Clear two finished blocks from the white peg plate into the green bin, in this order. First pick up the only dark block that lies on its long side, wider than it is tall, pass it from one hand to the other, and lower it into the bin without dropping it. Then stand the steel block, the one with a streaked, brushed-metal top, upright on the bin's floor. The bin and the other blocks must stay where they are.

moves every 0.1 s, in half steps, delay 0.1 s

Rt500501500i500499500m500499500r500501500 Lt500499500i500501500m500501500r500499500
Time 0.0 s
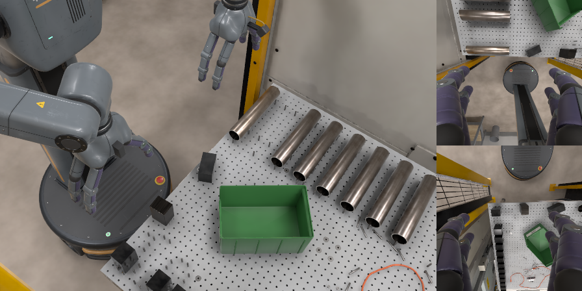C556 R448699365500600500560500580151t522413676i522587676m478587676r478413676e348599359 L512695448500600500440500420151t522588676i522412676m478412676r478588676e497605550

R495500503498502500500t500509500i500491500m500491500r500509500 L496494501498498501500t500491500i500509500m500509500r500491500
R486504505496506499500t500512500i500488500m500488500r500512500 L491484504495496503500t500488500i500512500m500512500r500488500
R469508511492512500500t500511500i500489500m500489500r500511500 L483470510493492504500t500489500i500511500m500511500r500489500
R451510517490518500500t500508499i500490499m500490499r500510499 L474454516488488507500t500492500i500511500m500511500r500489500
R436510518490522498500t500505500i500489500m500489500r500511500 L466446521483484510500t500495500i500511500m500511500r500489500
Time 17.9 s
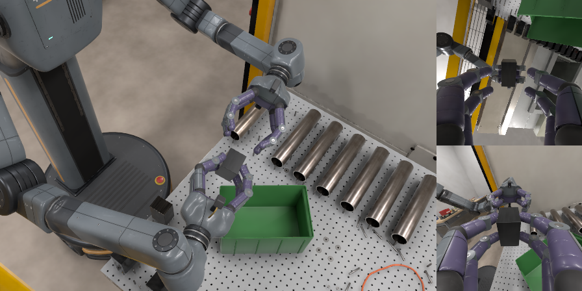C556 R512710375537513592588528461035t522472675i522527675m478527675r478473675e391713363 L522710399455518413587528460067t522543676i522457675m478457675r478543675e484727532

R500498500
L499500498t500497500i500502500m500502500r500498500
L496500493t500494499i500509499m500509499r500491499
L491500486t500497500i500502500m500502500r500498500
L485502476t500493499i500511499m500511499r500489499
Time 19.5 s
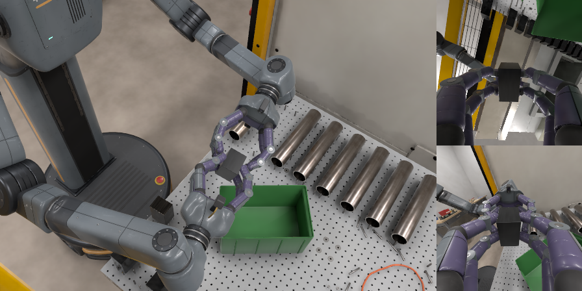C556 R512710375537513592588528461035t522472675i522527675m478527675r478473675e391713363 L515712384455517412588528461062t522540676i522459676m478459676r478541676e483728524

Lt500495500i500505500m500505500r500495500
Lt500494500i500505500m500505500r500495500
Lt500494500i500505500m500505500r500495500
Lt500494500i500505500m500505500r500495500
Lt500494500i500505500m500505500r500495500
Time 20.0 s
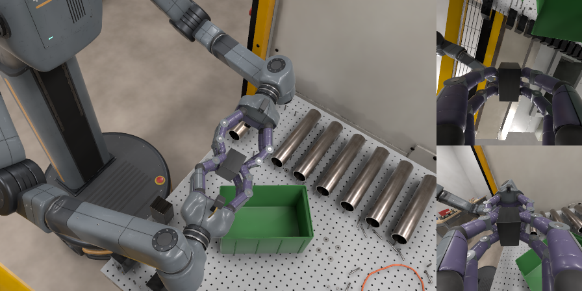C556 R512710375537513592588529461035t522472675i522527675m478527675r478473675e391713363 L515712384455517412588528461047t522532676i522466676m478466676r478534676e483728525

Lt500494500i500505500m500505500r500495500
Lt500500499i500505500m500505500r500495500
Lt500501499i500501500m500501500r500495500
Lt500493498i500508498m500508498r500493498
Lt500481494i500522492m500522492r500478492
Lt500472490i500535485m500536485r500465485
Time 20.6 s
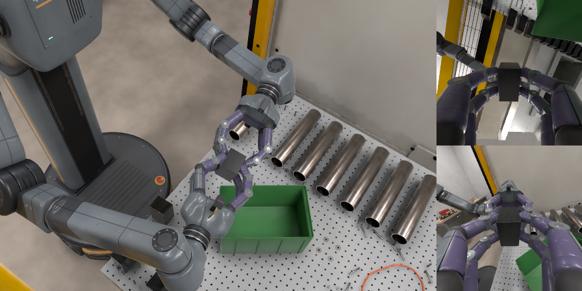C556 R512710375537513592588529461035t522472675i522527675m478527675r478473675e391713363 L515712384455517412588528461039t522529676i522471676m478471676r478529676e483728525

Lt500470488i500539482m500539482r500462482
Lt500471488r500463483
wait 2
Rt500513496i500480494m500480494r500520494
Rt500501500i500499500m500499500r500501500
Rt500499500i500501500m500501500r500499500
Rt500497500i500502500m500502500r500498500
Rt500497500i500503500m500503500r500497500
Rt500492500i500509500m500509500r500492500
Ri500509500m500509500r500491500
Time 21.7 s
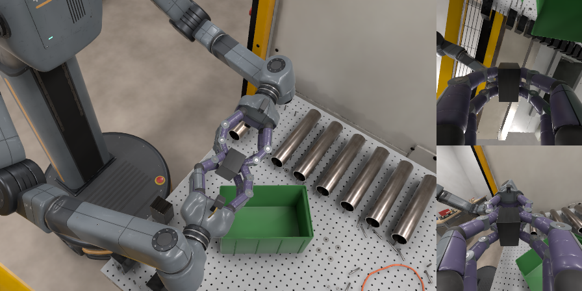C556 R512710375537513592588529461043t522468676i522530676m478530676r478469676e391713363 L515712384455517412588528461035t522526675i522472675m478472675r478527675e483728525

Rr500494500
hold
hold
R499500498
R496500493
R492498484
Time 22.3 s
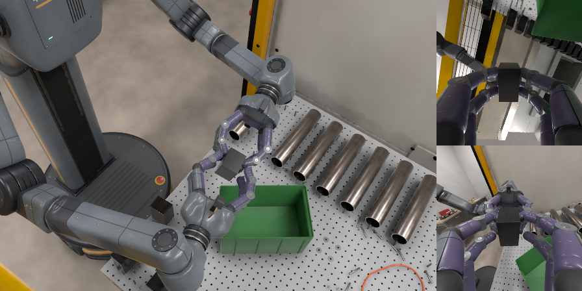C556 R512710374537513592588529461058t522462676i522538676m478539676r478462676e391713363 L515712384455517412588528461035t522526675i522472675m478472675r478527675e483728525

R488496472
R487494460498500501500 L502500499502500500500
R490494448493500504500 L509504496504500499500
R491496440488500507500 L518510494509498496500
R493498433485502511500 L527518492515498495500
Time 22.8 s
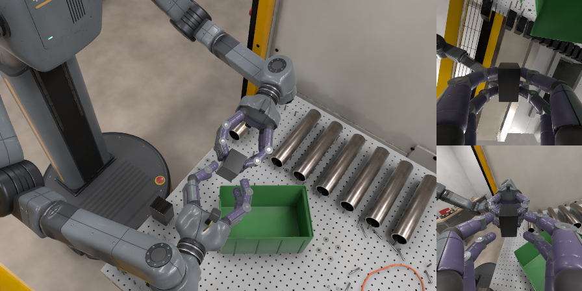C556 R509709365537515592587529460058t522462676i522539676m478539676r478462676e392709360 L516713384455519413588528461035t522526675i522472675m478472675r478527675e484728524

R498498430482504514500 L536522486520498492500
R504498429477504517500 L541524481525498490500e539466472
R507500434473502518500 L542526479529498488500
R508500440473502518500 L540526477531496489500
R506500450478504515500 L538524478533496489500
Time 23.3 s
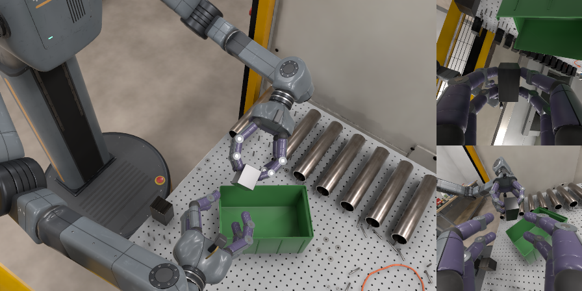C556 R509710346535537586582532453058t522462676i522539676m478539676r478462676e399694354 L526720380459540418590529469035t522526675i522472675m478472675r478527675e494719518

R505498460481502512500 L534520479534496487500
R503500470486502509500 L529518480534496487500
R503500480490502506500 L525516481534496487500
R500502490493500504500 L523514483532496485500
L523512483532494485500
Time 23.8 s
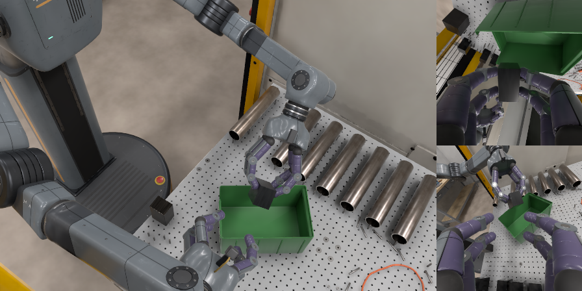C556 R511711335532553579578533446058t522462676i522539676m478539676r478462676e406683353 L535728374467568435594528481035t522526675i522472675m478472675r478527675e505706507

L520510486532494487500
L515508487532496487500
L515508487532496485500
L513506489532496485500
L509504490532496485500
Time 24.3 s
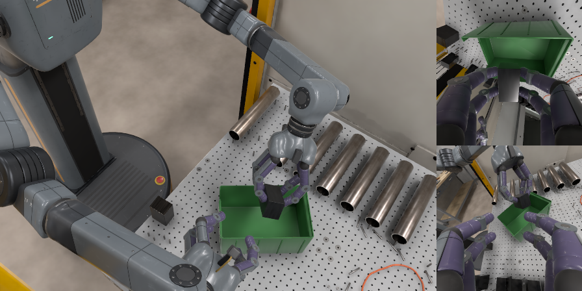C556 R511710335532554578578532446058t522462676i522539676m478539676r478462676e407682353 L541732371479588458598520493035t522526675i522472675m478472675r478527675e509692493

R500498500 L506502491530496485500
L504500493530496485500
L503500495530496485500
L501498496526496486500
L499496498521496489500
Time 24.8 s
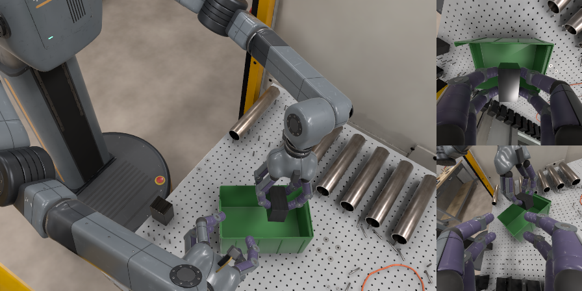C556 R511710334532554578578532446058t522462676i522539676m478539676r478462676e407682353 L544734370492599486600508501035t522526675i522472675m478472675r478527675e507679476

L498496500514498491500
L498498500510500492500
L498498500505500495500
L498496500502500499500
hold
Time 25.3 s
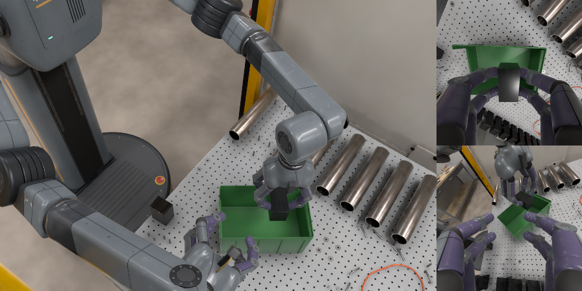C556 R511710334532554578578532446058t522462676i522539676m478539676r478462676e407682353 L544734370500600500600500503035t522526675i522472675m478472675r478527675e503673468

hold
hold
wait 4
L500508502t500473489
L500520502
L500536502
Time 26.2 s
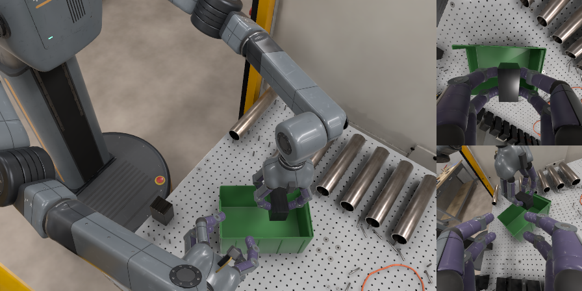C556 R511710334532554578578532446058t522462676i522539676m478539676r478462676e407682353 L544735370500600500600500503035t522526676i522472675m478472675r478527675e503673468

L500550500
L500566500
L498576500
L498578500500498500500
L500572500
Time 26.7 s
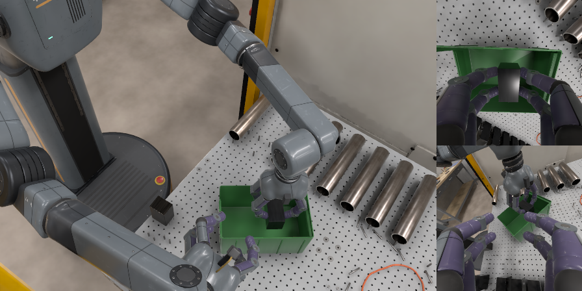C556 R511710334532554578578532446058t522462676i522539676m478539676r478462676e407682353 L544751370500600501600500503035t522526676i522472675m478472675r478527675e501679467

L500562500
L500548500
L500532500
L500522502
L500510502
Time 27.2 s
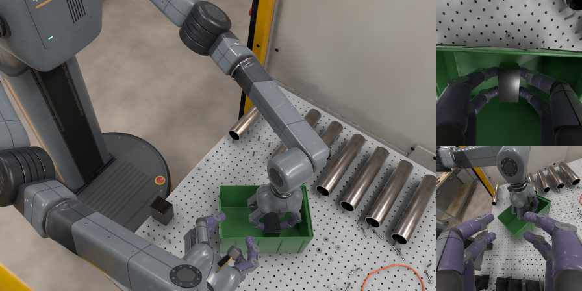C556 R511710334532554578578532446058t522462676i522539676m478539676r478462676e407682353 L544767370500600501600500504035t522526676i522472675m478472675r478527675e496682462

L500504500
hold
L500502500
hold
hold
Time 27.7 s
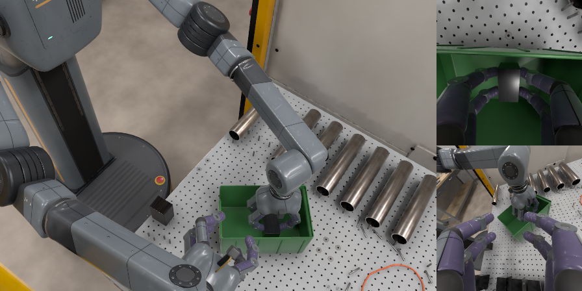C556 R511710334532554578578532446058t522462676i522539676m478539676r478462676e407682353 L544768370500600501600500504035t522526675i522472675m478472675r478527675e495682462

Lt500486495i500521493m500521493r500480493
Lt500501500i500501500m500501500r500499500
Lt500501500i500499500m500499500r500501500
Lt500502500i500498500m500498500r500502500
Lt500503500i500497500m500497500r500503500
Lt500507500i500494500m500494500r500507500
Lt500507500i500494500m500493500r500507500
Li500496500m500496500r500505500
